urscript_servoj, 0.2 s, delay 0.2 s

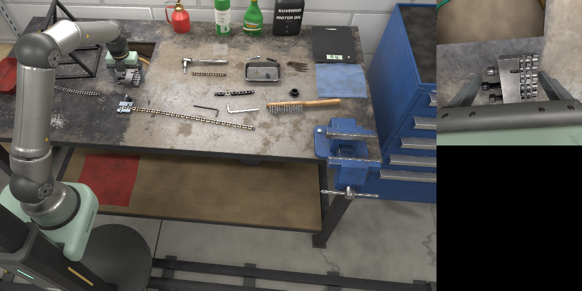R joints 24 31 13 94 -8 56 -9, 566 -134 15, 0 0 -100, 1 -100 0, 102. Torso joints 411. Base. Camera -383 -633 977, 56 10 -82, 11 -99 -4
servoj([0.4158, 0.5368, 0.2245, 1.6443, -0.1364, 0.9725, -0.1560])
rq_move(20)
set_torso([0.411])
set_base([0.000, 0.000, 0.0000])

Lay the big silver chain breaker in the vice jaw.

servoj([0.4177, 0.5196, 0.2267, 1.6346, -0.1313, 0.9983, -0.1599])
rq_move(93)
